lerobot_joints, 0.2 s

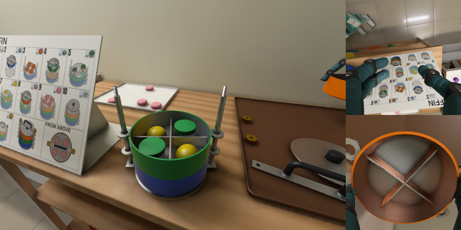R joints 78 83 -81 57 103 -79 -36, 480 -607 141, 1 -5 -100, 89 45 -2, 126, tips 0 -82 141, 12 84 140, -12 84 140. L joints 132 84 -114 85 -62 92 70, 461 398 350, 0 -1 -100, 64 76 0, 49, tips 0 34 146, 12 -32 147, -12 -33 146. Torso joints 480. Base. Head -9 30. Camera 197 -15 259, 85 -14 -50, -16 -99 0
{"right_j1.pos": 78.3, "right_j2.pos": 83.2, "right_j3.pos": -81.3, "right_j4.pos": 57.3, "right_j5.pos": 102.8, "right_j6.pos": -78.9, "right_j7.pos": -36.1, "right_grip.pos": 100, "right_thumb_x.pos": 0.0, "right_thumb_y.pos": -81.8, "right_thumb_z.pos": 141.1, "right_index_x.pos": 11.5, "right_index_y.pos": 83.9, "right_index_z.pos": 140.1, "right_middle_x.pos": -11.5, "right_middle_y.pos": 84.1, "right_middle_z.pos": 139.7, "left_j1.pos": 132.4, "left_j2.pos": 84.3, "left_j3.pos": -114.2, "left_j4.pos": 85.4, "left_j5.pos": -61.6, "left_j6.pos": 92.2, "left_j7.pos": 70.4, "left_grip.pos": 39, "left_thumb_x.pos": 0.0, "left_thumb_y.pos": 33.5, "left_thumb_z.pos": 145.7, "left_index_x.pos": 11.5, "left_index_y.pos": -32.5, "left_index_z.pos": 146.8, "left_middle_x.pos": -11.5, "left_middle_y.pos": -32.5, "left_middle_z.pos": 146.5, "t1.pos": 479.6, "forward.pos": 0.0, "left.pos": 0.0, "turn_left.pos": 0.0, "pan.pos": -9.5, "tilt.pos": 30.1}

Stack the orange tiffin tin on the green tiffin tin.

{"right_j1.pos": 80.0, "right_j2.pos": 86.9, "right_j3.pos": -79.6, "right_j4.pos": 70.9, "right_j5.pos": 101.2, "right_j6.pos": -80.4, "right_j7.pos": -34.1, "right_grip.pos": 100, "right_thumb_x.pos": 0.0, "right_thumb_y.pos": -55.7, "right_thumb_z.pos": 149.3, "right_index_x.pos": 11.5, "right_index_y.pos": 63.0, "right_index_z.pos": 147.9, "right_middle_x.pos": -11.5, "right_middle_y.pos": 64.1, "right_middle_z.pos": 147.6, "left_j1.pos": 132.3, "left_j2.pos": 84.3, "left_j3.pos": -114.3, "left_j4.pos": 85.3, "left_j5.pos": -61.6, "left_j6.pos": 92.2, "left_j7.pos": 70.4, "left_grip.pos": 39, "left_thumb_x.pos": 0.0, "left_thumb_y.pos": 34.2, "left_thumb_z.pos": 145.7, "left_index_x.pos": 11.5, "left_index_y.pos": -32.7, "left_index_z.pos": 146.8, "left_middle_x.pos": -11.5, "left_middle_y.pos": -32.7, "left_middle_z.pos": 146.5, "t1.pos": 479.6, "forward.pos": -0.1, "left.pos": 0.2, "turn_left.pos": 0.0, "pan.pos": -9.3, "tilt.pos": 30.1}
